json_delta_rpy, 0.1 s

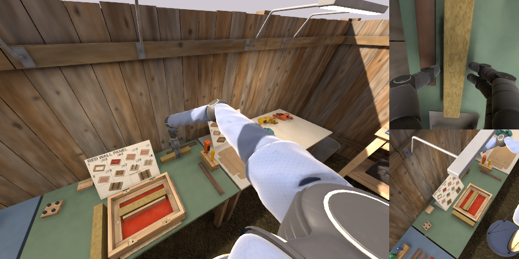R 940 -280 45, 0 0 -100, -100 -5 0, 63, tips 0 -44 176, 15 42 178, -15 42 178. Base. Camera 137 -47 936, 71 -37 -60, -47 -88 0

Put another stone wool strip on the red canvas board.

{"arm": {"grip": 0.37, "thumb": {"thumb_x": 0.0, "thumb_y": 5.6, "thumb_z": 0.0}, "index": {"index_x": 0.0, "index_y": -5.8, "index_z": 0.0}, "middle": {"middle_x": 0.0, "middle_y": -4.9, "middle_z": -0.1}}}
